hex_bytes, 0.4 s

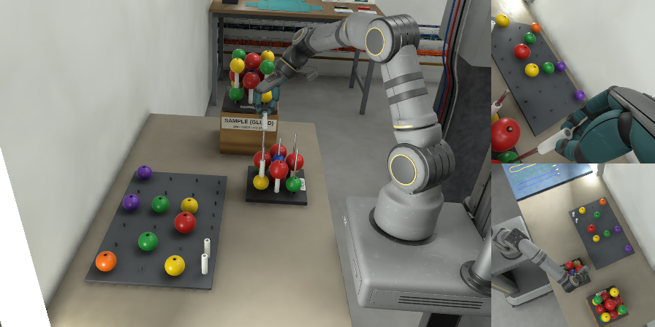R 77 533 1132, -2 100 -3, -95 -3 -30, 3, tips 13 31 104, 18 52 106, 4 42 104. Base. Camera 747, 2 53 85, 100 -4 0

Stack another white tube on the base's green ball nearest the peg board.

7F67F48B4800800800FFF800800800800800800800800800800800800
